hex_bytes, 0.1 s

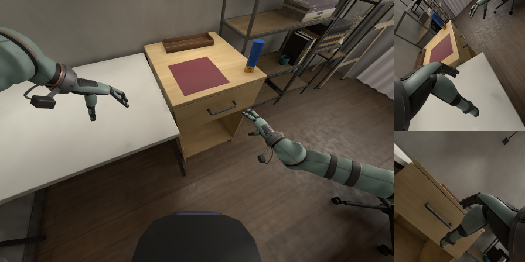R 217 461 330, -29 72 63, -30 -69 66, 81, tips 12 -10 103, 18 89 104, 3 89 105. L -268 309 271, -10 99 -10, -70 -14 -70, 81, tips 12 10 103, 18 -89 104, 4 -89 105. Base. Head 0 42. Camera 1232, 0 84 54, 100 0 0

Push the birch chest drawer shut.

8037F67DD800800800000800800800800800800800800800800800800800800800000800800800800800800800800800800800800800800
